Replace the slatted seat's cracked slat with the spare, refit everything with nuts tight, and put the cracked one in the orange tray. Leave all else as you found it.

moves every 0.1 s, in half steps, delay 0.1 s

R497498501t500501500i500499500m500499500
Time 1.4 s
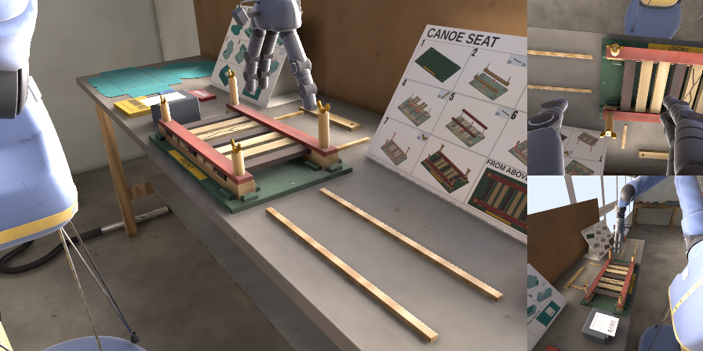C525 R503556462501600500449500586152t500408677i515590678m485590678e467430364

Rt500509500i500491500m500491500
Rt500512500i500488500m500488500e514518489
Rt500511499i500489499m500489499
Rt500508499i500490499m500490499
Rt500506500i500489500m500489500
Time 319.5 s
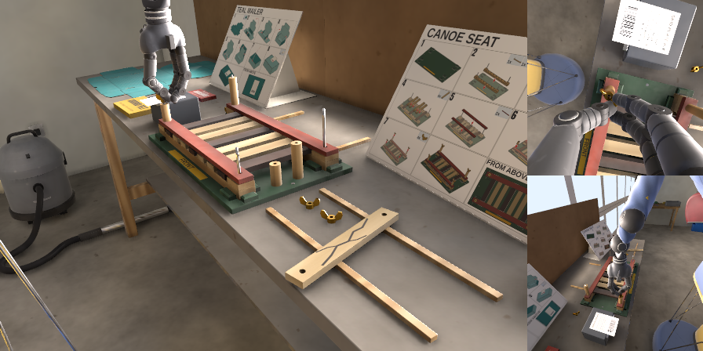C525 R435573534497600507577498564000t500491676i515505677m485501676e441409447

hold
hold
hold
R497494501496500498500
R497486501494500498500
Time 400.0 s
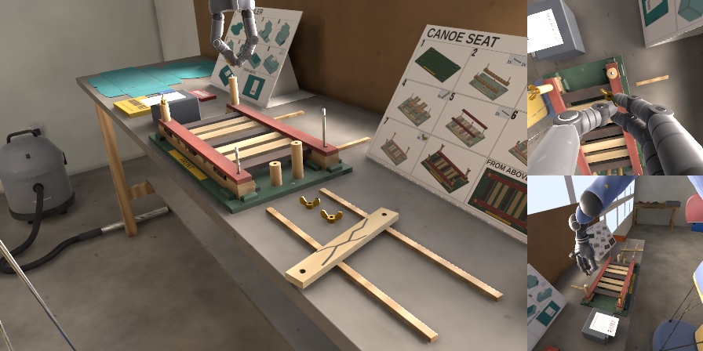C525 R478557547500600500595500530000t500492675i515506677m485502676e440412454

R497526497500488500500
R497510501
hold
hold
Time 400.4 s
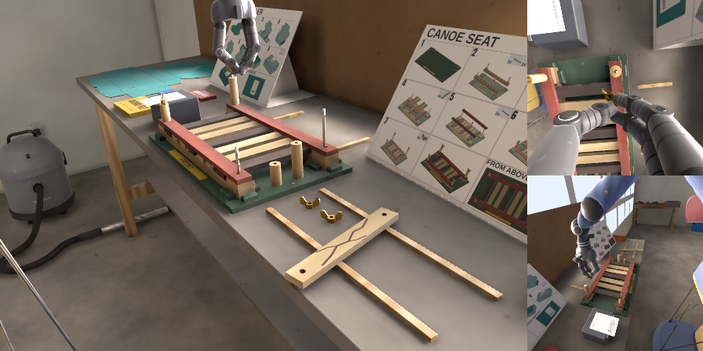C525 R479561547500600500594500535000t500492675i515506677m485502676e441414454

hold
hold
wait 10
R497498503
hold
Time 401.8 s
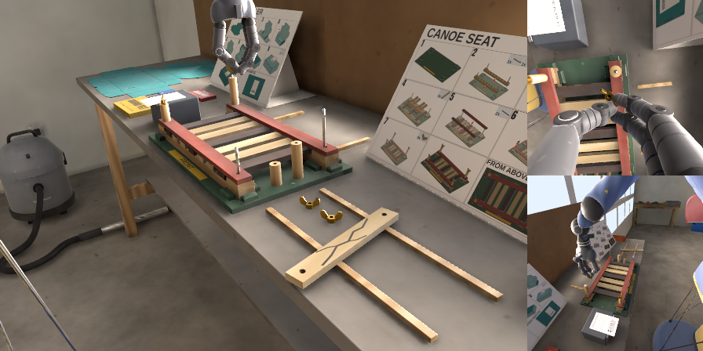C525 R479561547500600500594500535000t500492675i515506677m485502676e441414454

hold
hold
R493498521502500496500e510516511
R489500541503500493500e516526518
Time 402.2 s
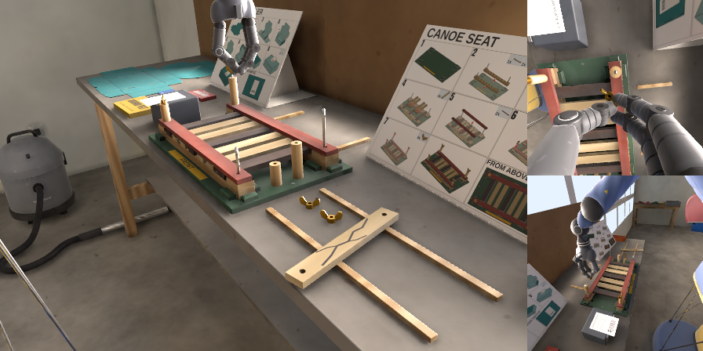C525 R478561549501600501594499535000t500492675i515506677m485502676e442414455

R487502551504500491500t500513494i500484493e516530522
R489502545504500491500e515528520
R490500528e512520514
R493502510e508514508
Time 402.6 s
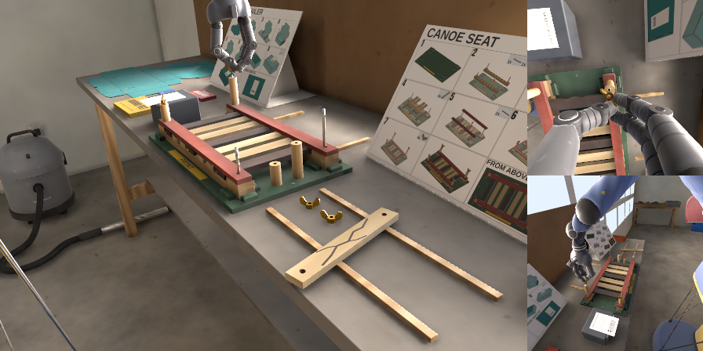C525 R477562557506600503594493535000t500492675i515505678m485502676e444419458

R498504499501500498500e507510505
R498508499
R497510501
R497510501
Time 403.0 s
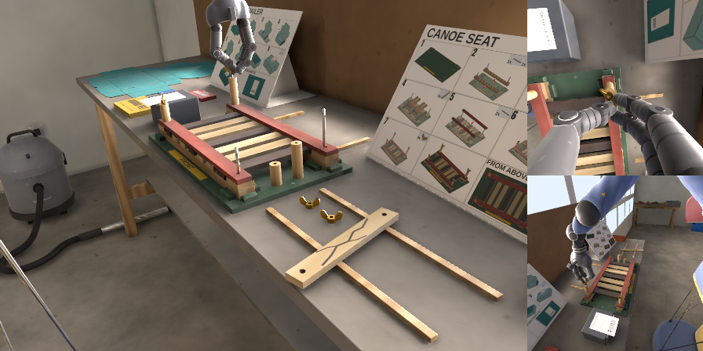C525 R477564557507600503593493535000t500492675i515505678m485502676e445420459

R498510499
R496510498
R497506501
hold
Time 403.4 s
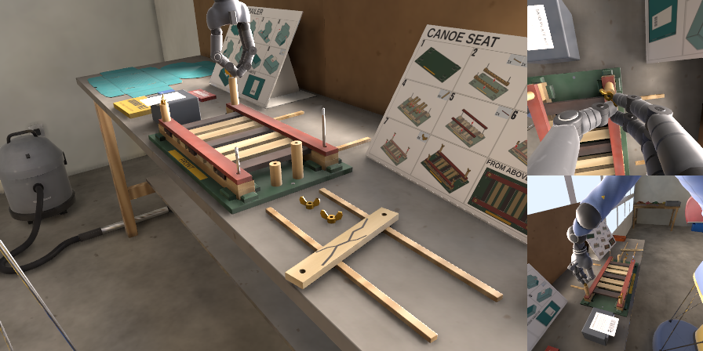C525 R477565557507600503593493535000t500492675i515505677m485502676e446421459

hold
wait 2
R494502499500524500500e525520498
R491502496500552500500e543534492
R485500494498580499500e544538495
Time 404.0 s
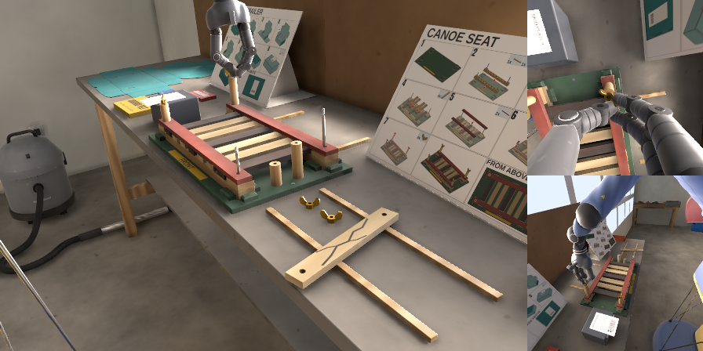C525 R476565557507600503597493524000t500492675i515505677m485502676e447421458

R483500495498598499500e535538504
R479502498498608499500
R478502501498612499500
R478502506498612499500i500484492m500490496
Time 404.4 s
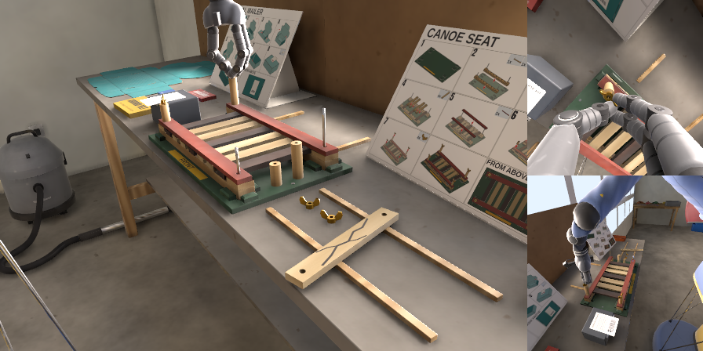C525 R473565555507600497585493448000t500492675i515505677m485502676e457430457

R481502509498612499500
R482502512499610497500
R483502514498610499500
R487502516498610499500
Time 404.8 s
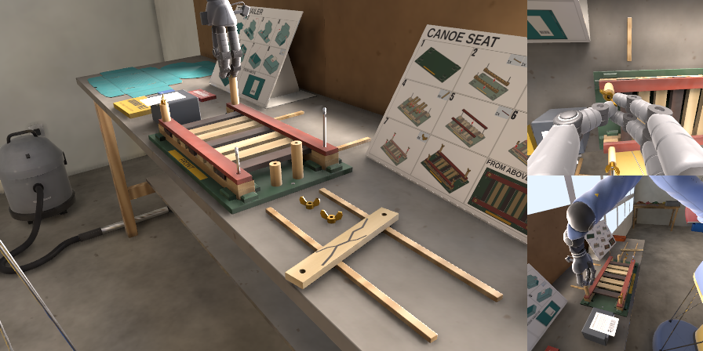C525 R470565557504600494532493406000t500492675i515505677m485502676e462437458

R490502518498610499500e522550516
R493502517498604499500e516540513
R495502515498596499500e518540510
R498502514500598500500e526546505
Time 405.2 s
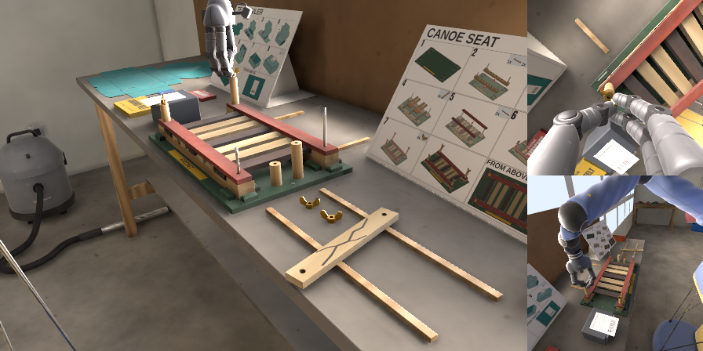C525 R468565560498600493460492409000t500492675i515505677m485502676e466446460

R502502516500606500500
R506502516500606500500
R510502513498606499500
R510502511498606499500
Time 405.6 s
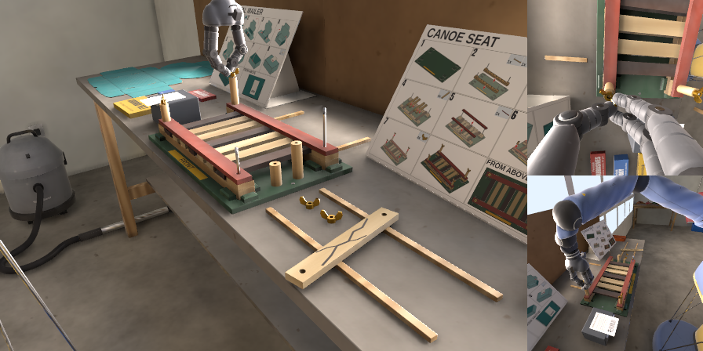C525 R469565564493600496406492468000t500492675i515505677m485502676e474457459

R512502507498606499500
R515502504501606498500e531544483
R517502501501606498500e530540480
R516500498501606498500e528540481
